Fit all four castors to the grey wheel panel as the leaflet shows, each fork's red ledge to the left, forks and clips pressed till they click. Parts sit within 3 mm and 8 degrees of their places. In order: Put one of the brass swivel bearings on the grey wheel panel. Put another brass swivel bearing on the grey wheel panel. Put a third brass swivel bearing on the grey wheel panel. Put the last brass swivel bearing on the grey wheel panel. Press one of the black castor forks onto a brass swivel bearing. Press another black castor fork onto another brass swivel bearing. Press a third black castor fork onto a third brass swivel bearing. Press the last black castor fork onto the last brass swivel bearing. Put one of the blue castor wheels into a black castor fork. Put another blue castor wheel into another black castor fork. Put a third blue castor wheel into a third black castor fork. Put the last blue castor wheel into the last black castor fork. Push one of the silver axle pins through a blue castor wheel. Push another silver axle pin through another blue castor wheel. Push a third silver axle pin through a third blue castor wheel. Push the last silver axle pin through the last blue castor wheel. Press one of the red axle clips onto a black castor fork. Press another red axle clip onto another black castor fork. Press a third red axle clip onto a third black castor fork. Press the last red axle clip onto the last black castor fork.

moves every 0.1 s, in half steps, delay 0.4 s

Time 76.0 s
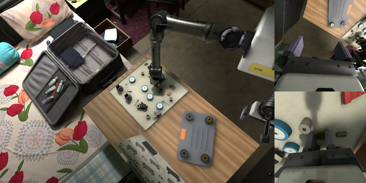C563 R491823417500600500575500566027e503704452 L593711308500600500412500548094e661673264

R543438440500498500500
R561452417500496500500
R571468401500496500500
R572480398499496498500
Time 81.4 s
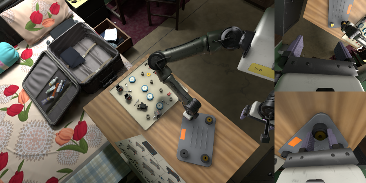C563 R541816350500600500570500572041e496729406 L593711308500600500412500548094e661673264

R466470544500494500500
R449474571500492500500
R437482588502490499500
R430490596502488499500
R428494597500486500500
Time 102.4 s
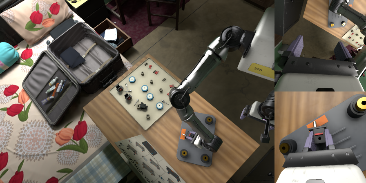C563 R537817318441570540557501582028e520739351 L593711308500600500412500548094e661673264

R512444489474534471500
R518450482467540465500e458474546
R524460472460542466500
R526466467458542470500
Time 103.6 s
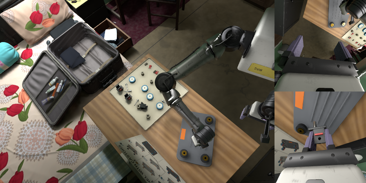C563 R548796304500600497596501528028e505732371 L593711308500600500412500548094e661673264

R527506448453536504500
R526508451458530506500e537552488
R519516466471522506500e530540489
R510520484484512504500
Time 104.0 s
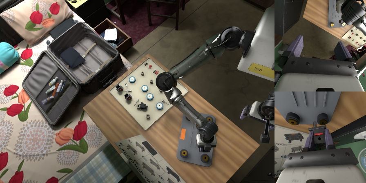C563 R554796292498591459600501496028e506740376 L593711308500600500412500548094e661673264

R504514494
hold
hold
hold
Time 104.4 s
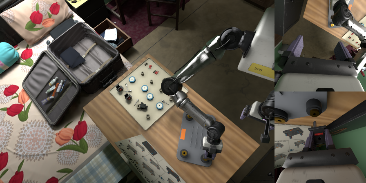C563 R558799284485577438597500476028e514751375 L593711308500600500412500548094e661673264

hold
hold
hold
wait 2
R500504500502500499500
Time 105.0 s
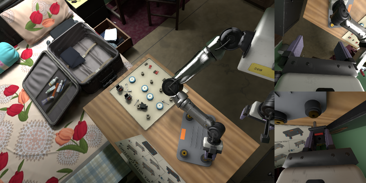C563 R559799283484577438597500476028e514752375 L593711308500600500412500548094e661673264

R500508500506500499500
R500512500508502498500
R499512498508502498500
R499512498508500498500
R500512500508500498500
R500512500505500497500
R500512500
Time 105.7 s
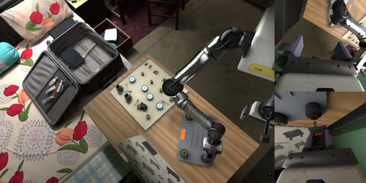C563 R558801283485580441597500475028e515752373 L593711308500600500412500548094e661673264

R500510500
R500510500
R500512500
R500512500
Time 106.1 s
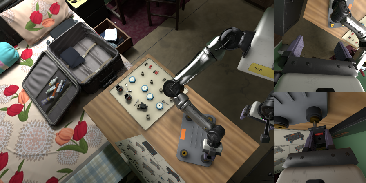C563 R558804283486582445597500475028e515752372 L593711308500600500412500548094e661673264

R500512500
R500512500
R501512502
R501510502
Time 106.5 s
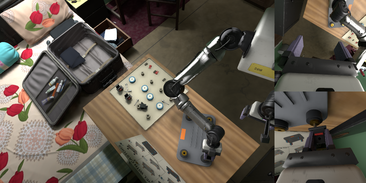C563 R558806283486582445597500475028e516753372 L593711308500600500412500548094e661673264

R500508500
hold
hold
R500508500
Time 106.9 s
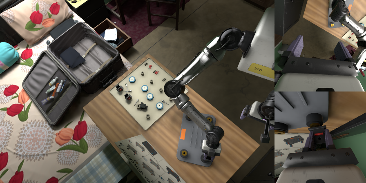C563 R558809283486582445597500475028e517754373 L593711308500600500412500548094e661673264

R500514500
R500518500
R500520500
hold
hold
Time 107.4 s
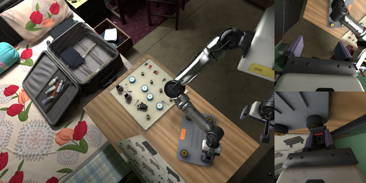C563 R558810283486582445597500475028e517755373 L593711308500600500412500548094e661673264

hold
R500510500
R500504500e497492495
R500500500e496492493
R500498500
hold
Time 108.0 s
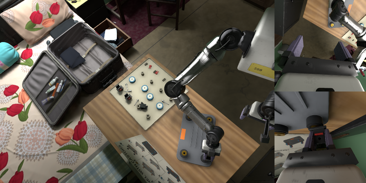C563 R559810283486582444597500475028e517755373 L593711308500600500412500548094e661673264

hold
hold
R500500500
R500500500503500501511
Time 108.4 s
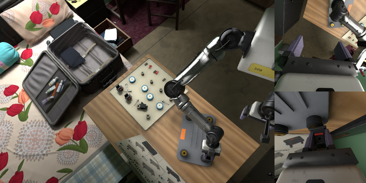C563 R559810283486582444597500475028e517755373 L593711308500600500412500548094e661673264

hold
hold
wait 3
R500500500
R500490500
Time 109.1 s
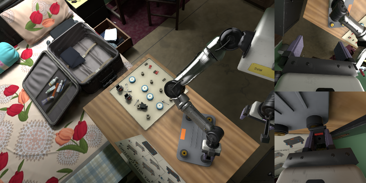C563 R559810283486582445597500475030e517754372 L593711308500600500412500548094e661673264

R498474501
R494450505502498499500
R483436515505494497505
R456448542514484497500
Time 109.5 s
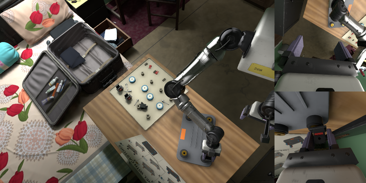C563 R559810283485582445597500475039e517754372 L593711308500600500412500548094e661673264

R431470571521476496500e438434563
R417484587528470497500e437426575
R414492591532464497500e448430574
R416498590535460498500e458434568
